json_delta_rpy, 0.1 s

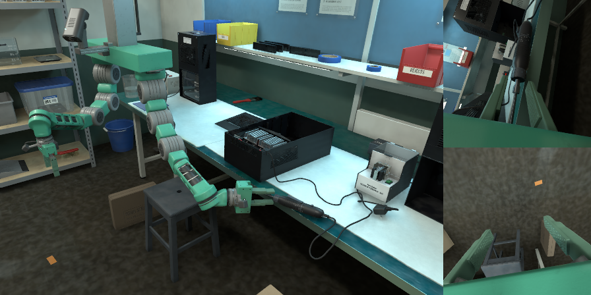R 470 76 699, 0 0 -100, 0 -100 0, 104. L -16 987 779, -79 61 -4, 6 1 -100, 35. Base. Camera 799 1557 1454, -62 -65 -44, -72 69 1

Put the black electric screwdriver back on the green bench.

{"left": {"position": {"x": 1.3, "y": -5.3, "z": 0.1}, "rotation": {"roll": 0.7, "pitch": -2.9, "yaw": -0.5}}}
